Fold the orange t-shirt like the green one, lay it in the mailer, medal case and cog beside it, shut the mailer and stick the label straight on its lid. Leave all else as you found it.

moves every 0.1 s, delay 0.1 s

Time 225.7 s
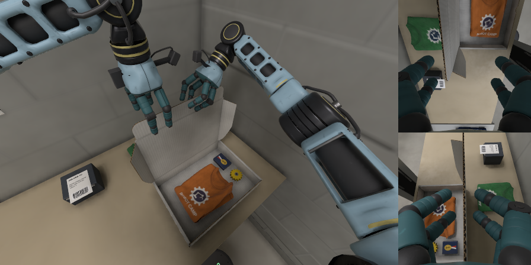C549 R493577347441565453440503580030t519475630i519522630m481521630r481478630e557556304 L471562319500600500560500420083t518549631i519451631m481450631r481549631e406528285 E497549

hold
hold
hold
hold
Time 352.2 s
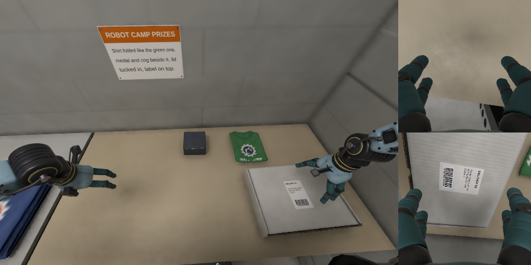C549 R604631308500600507474494596112t519434631i519566631m481566631r481434631e597507273 L413625302496598521598500521099t519558631i519443632m481442631r481558631e372555229 E497549

R501471499e500471501 L500471499e500470501
R500471499e500471501 L500471499e500470501
R500470499e500471501 L500470498e500470501
R500470499e500471501 L500470499e500470501
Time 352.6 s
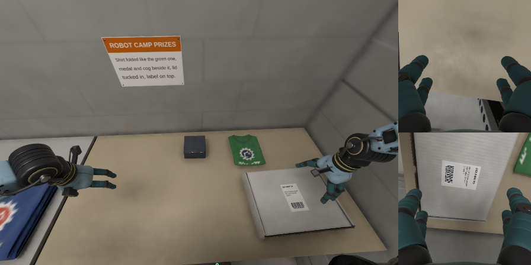C549 R604631308500600507474494596112t519434631i519566631m481566631r481434631e597507273 L413625302496598521598500521099t519558631i519443632m481442631r481558631e372555229 E497549

R500473499e501473502 L500473499e500470502
R500480499e501478505 L501480499e500473503
R500488499e501487504
Re500494503 L501494499
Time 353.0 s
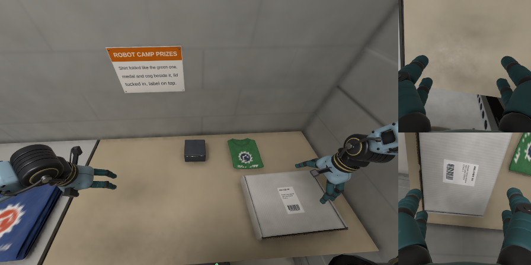C549 R604633308500600506474494596112t519434631i519566631m481566631r481434631e597508274 L413627302496598521598500521099t519558631i519443632m481442631r481558631e372555229 E497549

hold
hold
hold
hold
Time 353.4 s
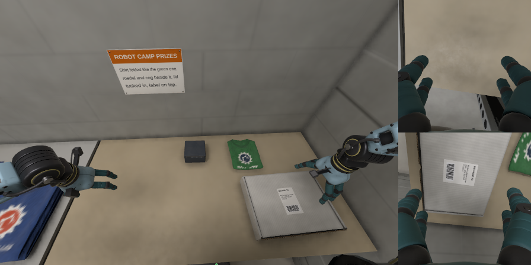C549 R604633308500600507474494596112t519434631i519566631m481566631r481434631e597508274 L413627301496598521598500521099t519558631i519443632m481442631r481558631e372555229 E497549

hold
hold
hold
hold
